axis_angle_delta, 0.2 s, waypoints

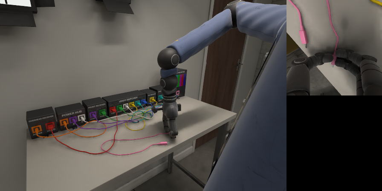R 527 -237 1, -5 -8 -100, 85 -53 0, 3, tips 0 -14 157, 15 12 157, -15 12 159. Base. Camera 82 250 423, 77 -55 -33, -58 -81 0

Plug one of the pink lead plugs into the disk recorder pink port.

position: -0.1 0.0 -0.3; rotation: -0.82 0.53 0.23 0.2; gripper: 0.0; thumb: 0.0 1.9 -1.3; index: 0.0 -1.4 -0.7; middle: 0.0 -1.9 -1.0
base: 0.0 0.0 0.0
